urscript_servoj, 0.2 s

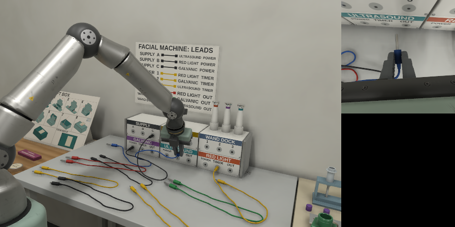R joints 7 39 -22 97 56 36 -79, 640 -188 86, 44 11 -89, 24 -97 0, 12. Torso joints 527. Base. Camera -272 -705 509, 82 51 -25, 53 -84 4
servoj([0.1238, 0.6800, -0.3803, 1.6905, 0.9700, 0.6237, -1.3872])
rq_move(227)
set_torso([0.527])
set_base([0.000, 0.000, 0.0000])

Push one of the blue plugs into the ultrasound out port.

servoj([0.1288, 0.7476, -0.3635, 1.6819, 1.0347, 0.5305, -1.3359])
rq_move(254)
